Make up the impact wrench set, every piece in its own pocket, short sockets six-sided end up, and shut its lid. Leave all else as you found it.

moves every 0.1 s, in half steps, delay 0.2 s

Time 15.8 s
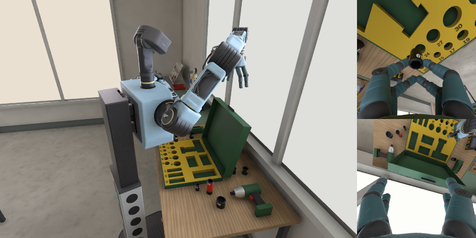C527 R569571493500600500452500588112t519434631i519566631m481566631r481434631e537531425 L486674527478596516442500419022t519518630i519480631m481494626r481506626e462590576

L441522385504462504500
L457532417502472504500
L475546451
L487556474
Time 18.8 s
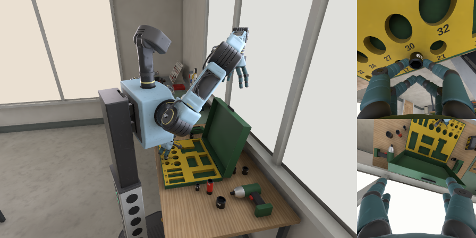C527 R569571493500600500452500588112t519434631i519566631m481566631r481434631e538531424 L473692502471595512467501406022t519518630i519480631m481494626r481506626e476609564

hold
hold
L498502500
hold
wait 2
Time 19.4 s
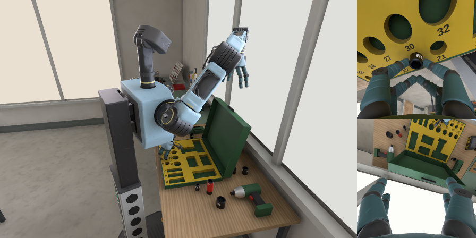C527 R569571493500600500452500588112t519434631i519566631m481566631r481434631e538531424 L473692502471595512467501406022t518518630i519480631m481494626r481506626e476609564

L498502500t500493498i500512496m500503498r500496498
Lt500501500i500500501m500499500r500499500
Lt500502500i500498500m500498500r500502500
Lt500504500i500496500m500497500r500504500
Li500496499m500497500r500505500
hold
Li500500499m500492502r500509502
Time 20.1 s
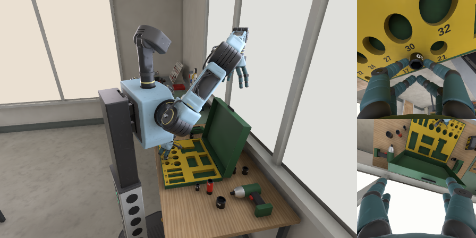C527 R570571493500600500452500588112t519434631i519566631m481566631r481434631e538531424 L473692502471595512467501406029t518521630i519477631m481491626r481508627e476609564

Li500501500m500490503r500510503
Lt500501501m500489504r500510504
Lm500492503r500507503
Lm500495502r500505502
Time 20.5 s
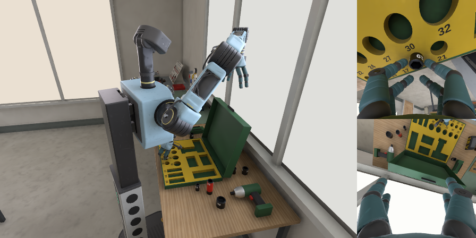C527 R569571493500600500452500588112t519434631i519566631m481566631r481434631e538531424 L473692502471595512467501406031t518523630i519476631m481483628r481517629e476609564

Lm500497501
hold
hold
L498476498t500512500i500489500m500488500r500512500
L498450500t500518500i500483500m500482500r500518500
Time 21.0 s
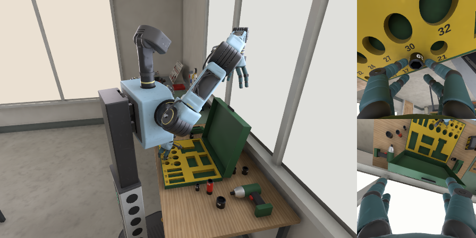C527 R570571493500600500452500588112t519434631i519566631m481566631r481434631e538531424 L473692502471595512467501406032t518524631i519476631m481477631r481523631e476609564

L500428502500504500500i500484500
L505420507498510500500
L512432517490526501500e491448523
L523446531482546500500
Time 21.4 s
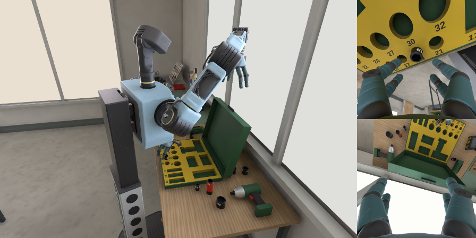C527 R569571493500600500452500588112t519434631i519566631m481566631r481434631e538531424 L473684502471595511465501406064t518541631i519460631m481460631r481540631e475605566

L531466544476566499500
L538478553472580497500
L542488557470588495500
L544494559471592493500
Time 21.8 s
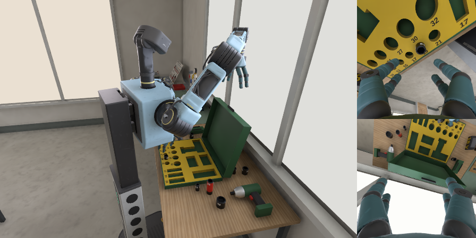C527 R570571493500600500452500588112t519434631i519566631m481566631r481434631e538531424 L477677508474596509440491420067t518542631i519459631m481459631r481541631e471597571

L545498562471594493500e449454526
L545500562473596491500
L545500562475596489500
L545500562475596489500e444480518
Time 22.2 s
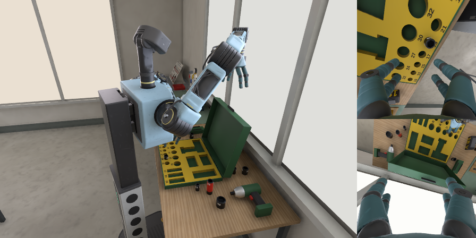C527 R569571493500600500452500588112t519434631i519566631m481566631r481434631e538531424 L484676517481598504410484459067t518542631i519459631m481459631r481541631e462590576

L545500562477596487500e440494515
L545500562480596486500e444492514
L545500562482596484500
L545500562484596482500
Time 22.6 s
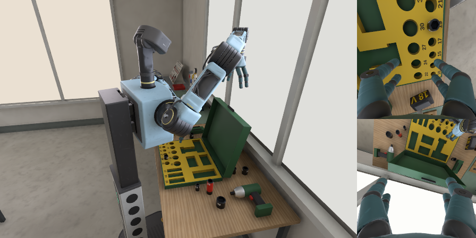C527 R569571493500600500452500588112t519434631i519566631m481566631r481434631e538531424 L492677526488599498401488510067t518542631i519459631m481459631r481541631e454587578

L546498560486596482500
L546498560486598480500
L546500560488598481500
L545500562490596479500e476504501
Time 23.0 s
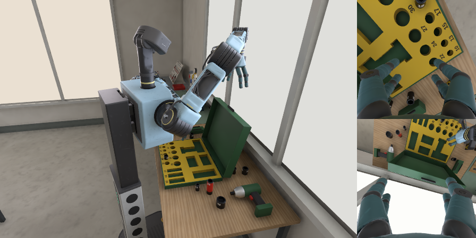C527 R569571493500600500452500588112t519434631i519566631m481566631r481434631e538531425 L499677536495600494418500557067t518542631i519459631m481459631r481541631e448586579

L545500562493596477500
L543500561493596475500
L543500561495596473500
L543500561497596473500
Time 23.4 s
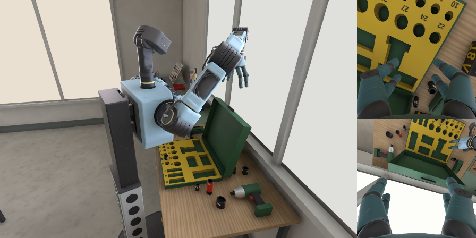C527 R569571493500600500452500588112t519434631i519566631m481566631r481434631e538531425 L506677545502599489457511589067t518542631i519459631m481459631r481541631e444586580

L545498562499596472500
L546500560501596472500
L546500560501594470500
L546500560504594468500e512504499
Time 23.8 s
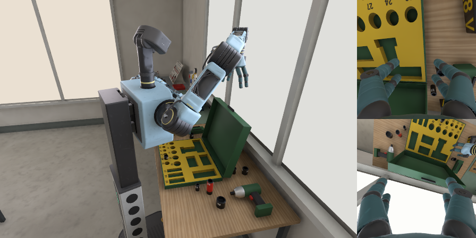C527 R569571493500600500452500588112t519434631i519566631m481566631r481434631e538531424 L513677555509598484507516598067t518542631i519459631m481459631r481541631e443587580

L546502560506592466500e512504499
L542504557506590466500e518508498
L537508548507576471500
L528512537507560477500
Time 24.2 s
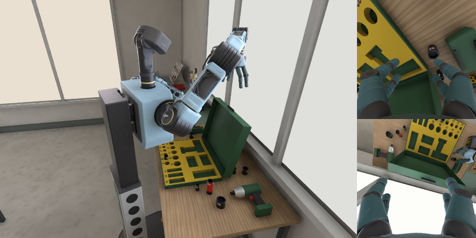C527 R569571493500600500452500588112t519434631i519566631m481566631r481434631e537532425 L520678564516596479555509583067t518542631i519459631m481459631r481541631e445588580

L517526524506538485500
L509536511
L502532502
hold
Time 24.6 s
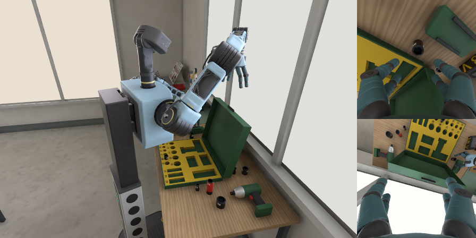C527 R569571493500600500452500588112t519434631i519566631m481566631r481434631e538531424 L524681569519595476575501566067t518542631i519459631m481459631r481541631e447590579

L498506498
hold
hold
hold
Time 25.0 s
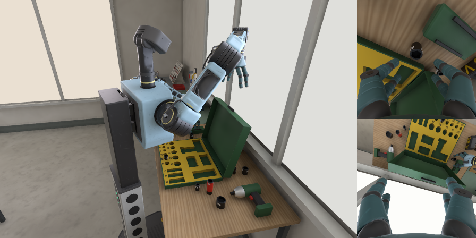C527 R569571493500600500452500588112t519434631i519566631m481566631r481434631e538531424 L524684569520595477576500565067t518542631i519459631m481459631r481541631e448591579

hold
hold
L500496498
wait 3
L501512494t500494500i500506500m500506500r500494500
L501528492500502498500t500488500i500512500m500512500r500488500
L501544492t500488500i500512500m500512500r500488500
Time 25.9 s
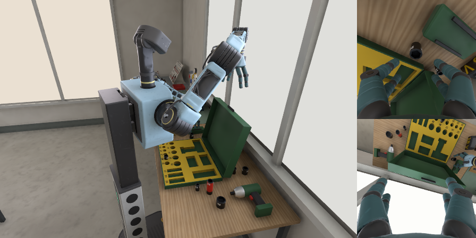C527 R569571493500600500452500588112t519434631i519566631m481566631r481434631e538531424 L524684569520595477576500565065t518540631i519459631m481460631r481540631e448591579

L501550494t500488500i500512500m500512500r500488500
L499546494t500488500i500512500m500512500r500488500
L498538496t500487500i500512500m500512500r500488500
L498524496t500494500i500510500m500505500r500494500
